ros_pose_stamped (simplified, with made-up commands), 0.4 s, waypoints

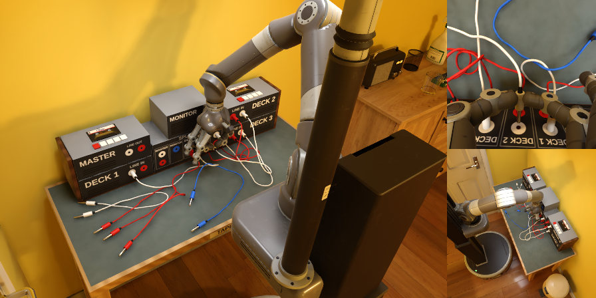R 565 -50 97, -1 0 -100, 0 100 0, 5, tips 0 -17 159, 30 95 176, 0 12 161, -30 95 176. Camera -363 570 996, 63 -45 -63, -55 -83 4
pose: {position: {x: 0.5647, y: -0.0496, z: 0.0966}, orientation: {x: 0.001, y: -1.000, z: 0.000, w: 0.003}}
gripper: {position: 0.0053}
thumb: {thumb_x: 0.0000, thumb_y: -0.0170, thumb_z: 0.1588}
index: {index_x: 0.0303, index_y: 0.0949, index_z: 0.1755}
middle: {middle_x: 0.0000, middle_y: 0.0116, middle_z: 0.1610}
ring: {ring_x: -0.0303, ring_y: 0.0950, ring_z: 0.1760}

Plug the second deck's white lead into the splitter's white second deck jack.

pose: {position: {x: 0.5702, y: -0.0496, z: 0.0880}, orientation: {x: 0.000, y: -1.000, z: 0.001, w: 0.002}}
gripper: {position: 0.0000}
thumb: {thumb_x: 0.0000, thumb_y: 0.0016, thumb_z: 0.1462}
middle: {middle_x: 0.0000, middle_y: -0.0178, middle_z: 0.1393}
ring: {ring_x: -0.0303, ring_y: 0.0951, ring_z: 0.1759}
